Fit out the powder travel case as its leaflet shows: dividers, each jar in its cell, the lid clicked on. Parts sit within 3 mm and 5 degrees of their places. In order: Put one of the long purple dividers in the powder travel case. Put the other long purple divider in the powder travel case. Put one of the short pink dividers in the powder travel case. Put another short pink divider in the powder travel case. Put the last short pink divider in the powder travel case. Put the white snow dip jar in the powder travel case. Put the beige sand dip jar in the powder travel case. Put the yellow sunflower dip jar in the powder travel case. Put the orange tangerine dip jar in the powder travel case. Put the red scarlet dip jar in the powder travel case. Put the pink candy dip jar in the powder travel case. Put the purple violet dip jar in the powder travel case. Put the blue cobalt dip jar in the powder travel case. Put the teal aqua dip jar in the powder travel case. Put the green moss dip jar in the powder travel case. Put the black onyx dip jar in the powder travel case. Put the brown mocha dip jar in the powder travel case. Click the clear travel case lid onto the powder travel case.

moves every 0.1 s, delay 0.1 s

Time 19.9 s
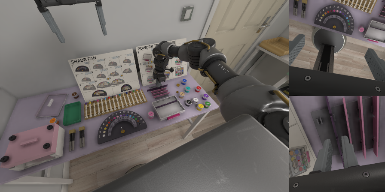C552 R524659400500600500534500406018e557564355 L453539337500600500592500540110e440473263

R499514500
R500510500
R500507500501500500482
hold
R500501499
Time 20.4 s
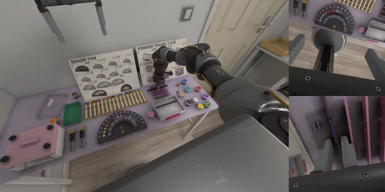C552 R524665400500600500533500406009e554569354 L453539337500600500592500540110e440473263

hold
R500498500
R500488500
R501477497
R505471484500499501500e531477503
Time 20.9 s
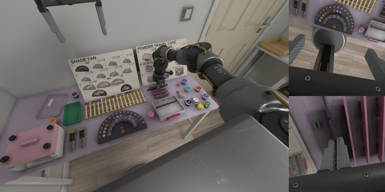C552 R524662400500600500533500406002e555568354 L453539337500600500592500540110e441473263

R510473468499499501500e545479499
R516481453499499501500e554485494
R519490443499499501500e554493490
R519497439498499502500e550499487
R518500439498499502500e544501486
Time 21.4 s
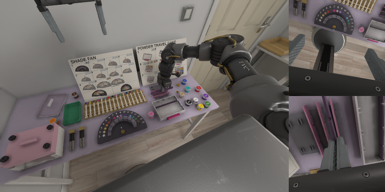C552 R531652379498600501534501406002e578559353 L453539337500600500592500540110e440473263

R519504440498499501500
R518507442498499501500
R514510454
R510512468499499501500
R505508484
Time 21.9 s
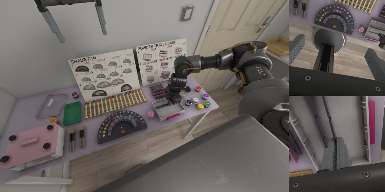C552 R539655351496600499536501407002e596562346 L453539337500600500592500540110e440473263

hold
hold
hold
R500500499
hold
R500502500
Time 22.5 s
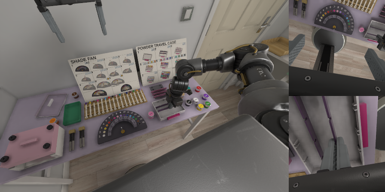C552 R540657349496600499536500407002e598563345 L453539337500600500592500540110e440473263

R500505500
R501505500
R501503500
R501503500500500499500
R501505500501500498500
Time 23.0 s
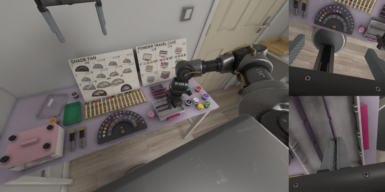C552 R540658349496600499536500407002e598564344 L453539337500600500592500540110e440473263

R500507500501500497500
R499508500501500497500
R499509500
R500509500
R500507499
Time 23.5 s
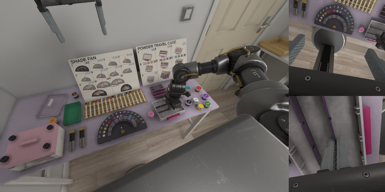C552 R540662349500600500537500407002e595566346 L453539337500600500592500540110e441473263

hold
hold
hold
R500502500500500500516
hold
hold
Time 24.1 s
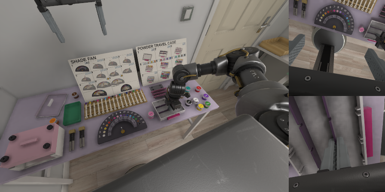C552 R541664349500600500537500407003e595567346 L453539337500600500592500540110e440473263

hold
R500497500
R500486500
R498476503
R492477521e492484506
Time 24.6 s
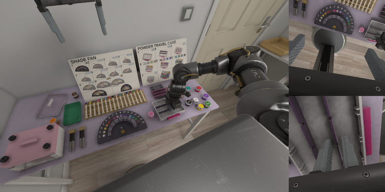C552 R540661349499600500537501407018e595566345 L453539337500600500592500540110e440473263

R486484542500501500500e481487510
R482492557e471491513
R480497563500502500500
R480500563
R480502561500502500500
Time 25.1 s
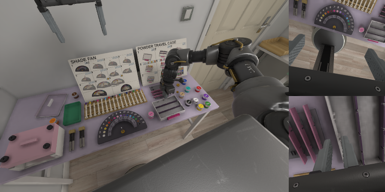C552 R533655374499600500535500406018e585561350 L453539337500600500592500540110e441473263

R483504550
R488505537
R494504520
hold
hold
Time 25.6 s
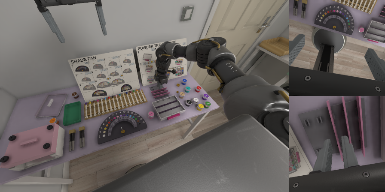C552 R526657394499600499533499406018e566562354 L453539337500600500592500540110e441473263

hold
hold
R499500500
R499505500
R500514500
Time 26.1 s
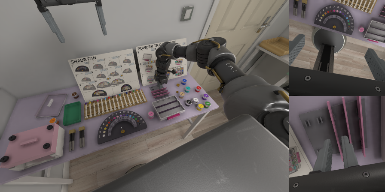C552 R526657394499600500533500406018e566563354 L453539337500600500592500540110e441473263

R500519500501500499500
R499516500
R500511500
R500508500
R500505500500500500482
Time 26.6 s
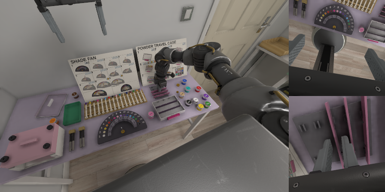C552 R526664394500600500533500406018e563567354 L453539337500600500592500540110e441473263

R500503500
hold
hold
hold
hold
R500493499
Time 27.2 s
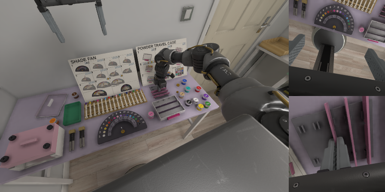C552 R526666394500600500533500406002e562568354 L453539337500600500592500540110e440473263

R500482499
R500474492500492501500e514479502
R501472478499477501500
R502478464499463501500
R502488455499454501500
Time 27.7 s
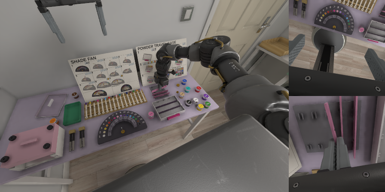C552 R526655388499600500553501415002e569561354 L453539337500600500592500540110e440473263

R502496451498449501500
R502499449497447500500
R503501450497448500500e510493498
R503503450497448500500e505494499
R502506456498454500500
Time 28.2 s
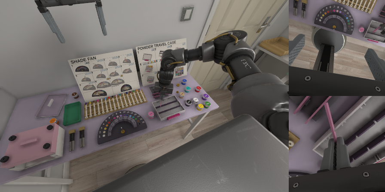C552 R527654362500600497600500492002e579556353 L453539337500600500592500540110e440473263

R502509466498465500500
R501509478499478500500
R501505491499490500500
hold
hold
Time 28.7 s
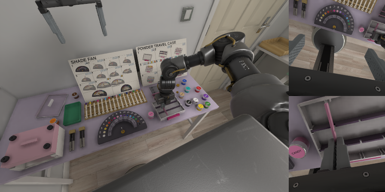C552 R528657350502600495593500537002e579557352 L453540337500600500592500540110e440473263

hold
hold
R500503500
R500505501500501500500
R499505501
R499503502501500500500
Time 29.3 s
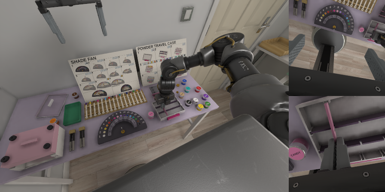C552 R528659350502600495593500536002e579558352 L453540337500600500592500540110e440473263

R499503501502500500500
R500505500504500501500
R500508500504500502500
R500510500503500501500
R500510500
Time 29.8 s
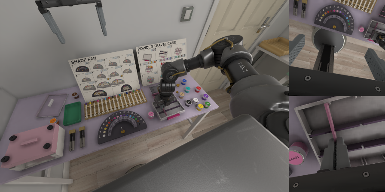C552 R528662350500600500593500536002e579560352 L453540337500600500592500540110e440473263

R500508500
R500505500
hold
hold
hold
R500501500500500500516
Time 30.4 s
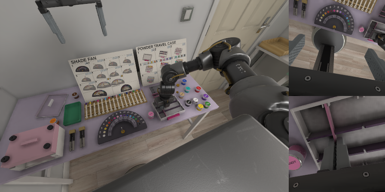C552 R528664350500600500593499536002e579562352 L453540337500600500592500540110e440473263

hold
hold
hold
R500497500
R500486500
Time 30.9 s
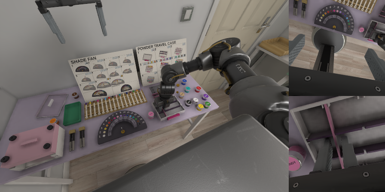C552 R528665350500600500593499536018e579562352 L453540337500600500592500540110e440473263

R500477502500497500500
R499479514500483500500
R500487528500468500500e497484502
R500495537500457500500e494486502
R500498540500453500500
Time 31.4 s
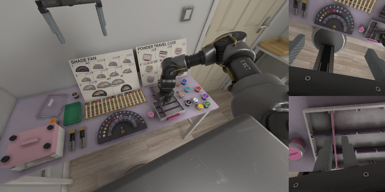C552 R528656356500600501582500557018e580556353 L453539337500600500592500540110e440473263

R500500541500451500500
R501500541500451500500
R500499540500452500500
R500500539500453500500
R500501532501461500500e483501503 Le500501500
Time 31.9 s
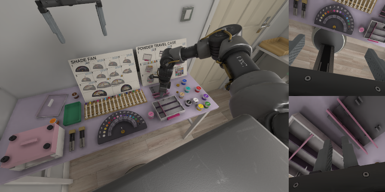C552 R528656377500600500509500600018e573552354 L453539337500600500592500540110e440473263

R500502523501473500500e488502502
R500502512501485500500e494503501
hold
hold
hold
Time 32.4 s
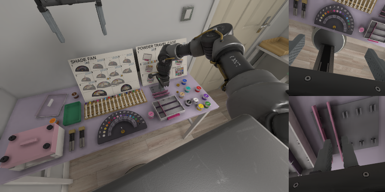C552 R528657388500600500467500594018e567552355 L453539337500600500592500540110e440473263

R500509499
R500518500
R501519500499500500500
R501514500
R500510499
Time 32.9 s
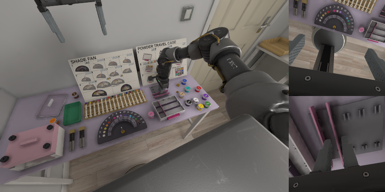C552 R528662388500600500467500594018e566556355 L453539337500600500592500540110e440473263

R499506500501500500482
R499504500
hold
hold
R501498500
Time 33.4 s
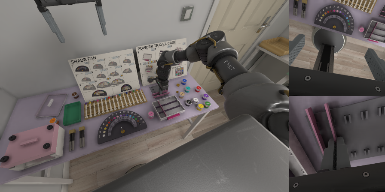C552 R528665388500600500467500594002e565558355 L453539337500600500592500540110e440473263

R501488500
R501478498500502500500
R503473488500515499500
R507475476500530498500
R510484468500541498500
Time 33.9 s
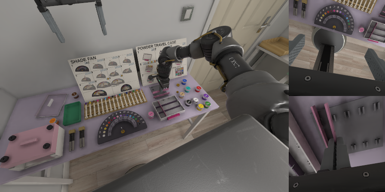C552 R529658386500600501475500597002e569553355 L453539337500600500592500540110e441473263

R512495464499547499500
R512501462499549499500e524506494
R511501462499549498500e520504494
R511500463498549498500
R511501463498548499500
